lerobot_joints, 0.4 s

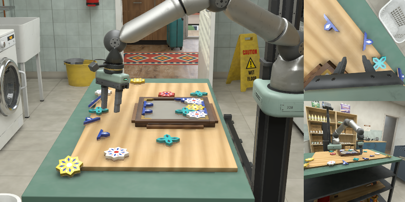R joints 65 55 -18 65 21 56 -50, 237 -659 68, 8 -10 -99, -59 -81 3, 48. Torso joints 510. Camera 1588 -478 529, -95 -3 -31, -3 100 -1
{"j1.pos": 65.0, "j2.pos": 55.2, "j3.pos": -17.7, "j4.pos": 65.4, "j5.pos": 21.1, "j6.pos": 55.6, "j7.pos": -49.5, "grip.pos": 44, "t1.pos": 510.3}

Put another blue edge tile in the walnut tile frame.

{"j1.pos": 69.2, "j2.pos": 68.6, "j3.pos": -18.7, "j4.pos": 39.0, "j5.pos": 23.2, "j6.pos": 66.0, "j7.pos": -37.3, "grip.pos": 44, "t1.pos": 510.4}
